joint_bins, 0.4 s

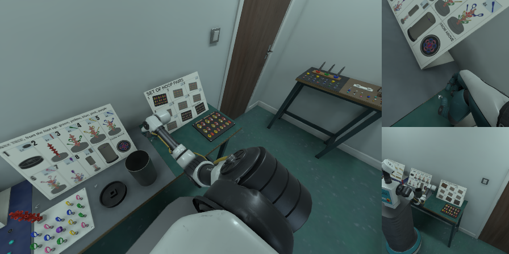R joints 23 11 87 25 -75 -22, 556 -265 29, 0 0 -100, 93 38 0, 8, tips 17 31 107, 18 63 108, 7 44 74, -10 40 66, -21 39 59. Torso joints 412. Base. Head -48 47. Camera 48 -63 664, 45 -51 -74, -75 -66 0

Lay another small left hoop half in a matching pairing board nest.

124 121 118 108 146 149 21 128 128 128 128 128 128 128 128 128 128 128 128 128 128 128 128 128 128 128 128 128
